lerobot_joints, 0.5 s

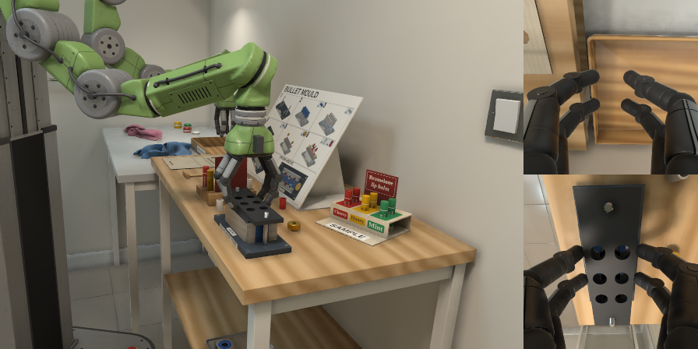R joints 6 22 18 69 127 139 91, 578 -246 72, 0 0 -100, 87 50 0, 54, tips 18 -35 146, 18 35 146, -18 35 147, -18 -35 147. L joints 48 -6 50 64 128 138 19, 370 514 68, 0 0 -100, -49 87 0, 25, tips 18 21 147, 18 -20 146, -18 -20 146, -18 21 147. Torso joints 819. Base. Camera 698 -1058 346, -11 96 -26, 99 13 4
{"right_j1.pos": 5.8, "right_j2.pos": 21.6, "right_j3.pos": 18.1, "right_j4.pos": 68.6, "right_j5.pos": 127.1, "right_j6.pos": 138.8, "right_j7.pos": 91.4, "right_grip.pos": 43, "right_thumb_x.pos": 18.3, "right_thumb_y.pos": -35.4, "right_thumb_z.pos": 146.4, "right_index_x.pos": 18.4, "right_index_y.pos": 34.5, "right_index_z.pos": 146.4, "right_middle_x.pos": -18.4, "right_middle_y.pos": 34.6, "right_middle_z.pos": 146.8, "right_ring_x.pos": -18.4, "right_ring_y.pos": -35.4, "right_ring_z.pos": 146.5, "left_j1.pos": 47.6, "left_j2.pos": -5.8, "left_j3.pos": 49.8, "left_j4.pos": 63.8, "left_j5.pos": 127.6, "left_j6.pos": 137.7, "left_j7.pos": 19.3, "left_grip.pos": 20, "left_thumb_x.pos": 18.4, "left_thumb_y.pos": 20.8, "left_thumb_z.pos": 146.5, "left_index_x.pos": 18.4, "left_index_y.pos": -20.2, "left_index_z.pos": 146.4, "left_middle_x.pos": -18.4, "left_middle_y.pos": -20.2, "left_middle_z.pos": 146.4, "left_ring_x.pos": -18.4, "left_ring_y.pos": 20.6, "left_ring_z.pos": 146.5, "t1.pos": 818.8, "forward.pos": 0.0, "left.pos": 0.0, "turn_left.pos": 0.0}

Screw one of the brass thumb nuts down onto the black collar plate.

{"right_j1.pos": 5.8, "right_j2.pos": 20.4, "right_j3.pos": 24.1, "right_j4.pos": 68.2, "right_j5.pos": 120.2, "right_j6.pos": 147.9, "right_j7.pos": 84.4, "right_grip.pos": 0, "right_thumb_x.pos": 18.3, "right_thumb_y.pos": -19.6, "right_thumb_z.pos": 142.4, "right_index_x.pos": 18.4, "right_index_y.pos": 13.5, "right_index_z.pos": 139.8, "right_middle_x.pos": -18.4, "right_middle_y.pos": 12.8, "right_middle_z.pos": 139.7, "right_ring_x.pos": -18.4, "right_ring_y.pos": -13.8, "right_ring_z.pos": 139.9, "left_j1.pos": 32.5, "left_j2.pos": 9.9, "left_j3.pos": 37.0, "left_j4.pos": 59.2, "left_j5.pos": 130.2, "left_j6.pos": 134.4, "left_j7.pos": 49.6, "left_grip.pos": 20, "left_thumb_x.pos": 18.4, "left_thumb_y.pos": 20.9, "left_thumb_z.pos": 146.5, "left_index_x.pos": 18.4, "left_index_y.pos": -20.2, "left_index_z.pos": 146.1, "left_middle_x.pos": -18.4, "left_middle_y.pos": -20.2, "left_middle_z.pos": 146.1, "left_ring_x.pos": -18.4, "left_ring_y.pos": 20.7, "left_ring_z.pos": 147.0, "t1.pos": 818.8, "forward.pos": -0.1, "left.pos": 0.1, "turn_left.pos": 0.0}
